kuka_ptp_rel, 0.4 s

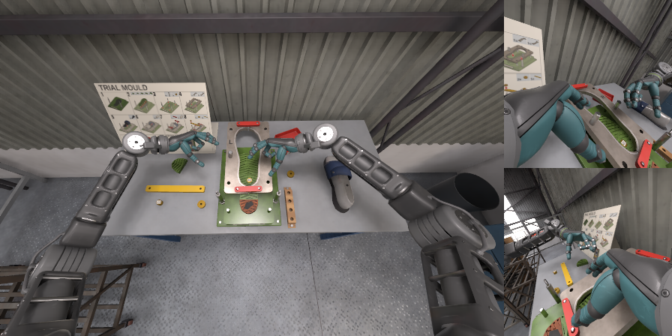R joints 56 41 -66 89 122 -55 -8, 502 -36 150, -54 57 -62, 68 73 7, 81, tips 15 1 126, 24 96 126, 6 99 125, -10 40 66. L joints 30 42 -28 88 104 -60 0, 557 163 139, -31 -75 -59, -90 43 -7, 85, tips 15 4 124, 24 -95 127, 6 -98 125, -10 -40 67. Torso joints 341. Base. Head 0 63. Camera 223 0 673, 45 0 -89, 0 -100 0

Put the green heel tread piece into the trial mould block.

R: PTP_REL {A1 6.07, A2 -0.97, A3 -6.61, A4 10.13, A5 -17.09, A6 -1.95, A7 -1.53}
R: GRIP(87.8)
R: SET_ring({ring_x -1.1, ring_y 0.0, ring_z -0.1})
L: PTP_REL {A1 1.42, A2 8.73, A3 -2.88, A4 3.61, A5 -15.06, A6 1.44, A7 -0.65}
L: GRIP(87.2)
L: SET_thumb({thumb_x -0.1, thumb_y 1.0, thumb_z -0.6})
L: SET_index({index_x 0.2, index_y 0.3, index_z 0.3})
L: SET_middle({middle_x 0.0, middle_y 0.6, middle_z 0.0})
